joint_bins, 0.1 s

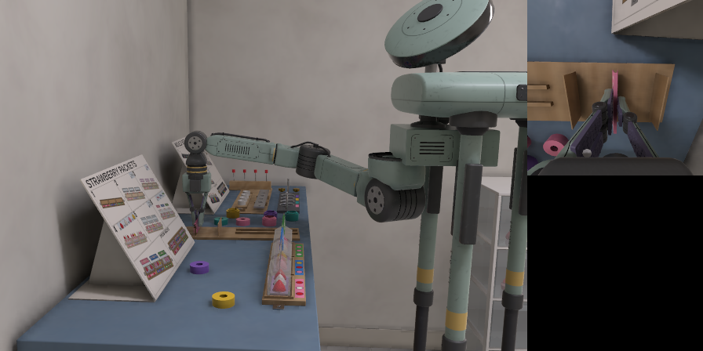R joints 64 97 -83 69 94 -99 -87, 772 -305 47, 0 0 -100, 100 5 0, 6. Torso joints 593. Base. Camera 468 1220 447, 6 -98 -16, -100 -6 1

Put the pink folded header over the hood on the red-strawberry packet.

127 133 128 126 132 126 127 0 128 128 128 128
